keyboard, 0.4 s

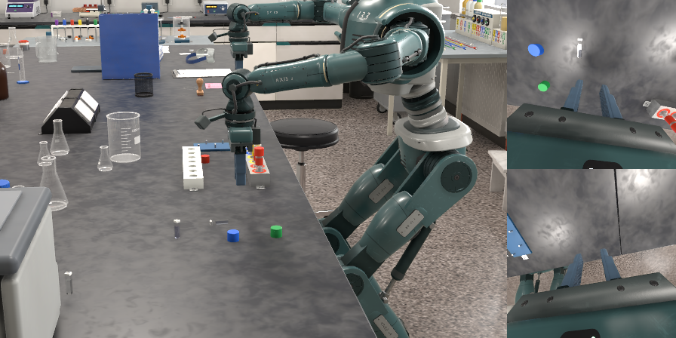R -47 451 2495, 1 100 0, -10 0 100, 33. L -30 517 1631, 0 100 1, -9 -1 100, 32. Base. Camera 613, 0 29 96, 100 0 0

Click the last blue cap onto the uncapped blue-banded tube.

L> a8 f23 s96
